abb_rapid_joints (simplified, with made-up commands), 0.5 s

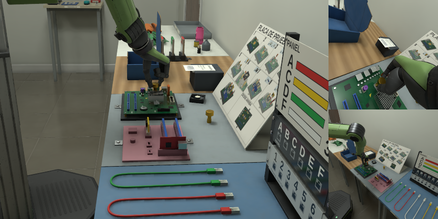R joints -53 102 120 -24 94, 377 -354 870, -2 0 -100, 98 18 -2, 8, tips 16 31 125, 15 65 125, 7 44 70, -10 41 63. Torso joints 729. Base. Camera -95 -1434 1273, 39 83 -39, 91 -42 2
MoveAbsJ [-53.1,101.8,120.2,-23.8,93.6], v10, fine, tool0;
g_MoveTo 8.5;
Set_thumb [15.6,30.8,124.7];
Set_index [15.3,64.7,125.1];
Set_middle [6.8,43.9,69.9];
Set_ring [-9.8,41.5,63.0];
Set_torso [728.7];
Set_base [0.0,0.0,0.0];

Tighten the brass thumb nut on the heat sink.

MoveAbsJ [-53.1,101.9,120.3,-23.9,93.8], v10, fine, tool0;
g_MoveTo 13.2;
Set_thumb [3.8,29.1,124.0];
Set_index [26.2,66.6,125.2];
Set_middle [6.8,43.8,69.1];
Set_ring [-9.8,41.5,62.2];
